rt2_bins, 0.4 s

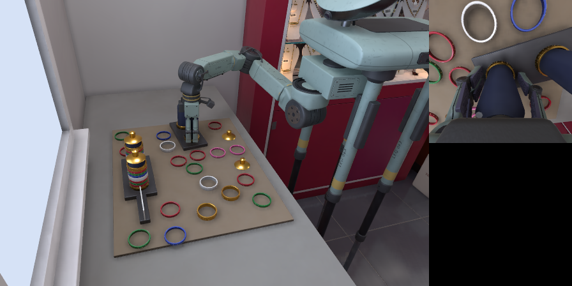R 625 -122 53, 0 0 -100, -15 -99 0, 69. Base. Camera 811 860 691, -23 -79 -56, -97 25 4

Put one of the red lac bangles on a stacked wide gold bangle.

0 128 128 153 128 128 128 108 128 128 128
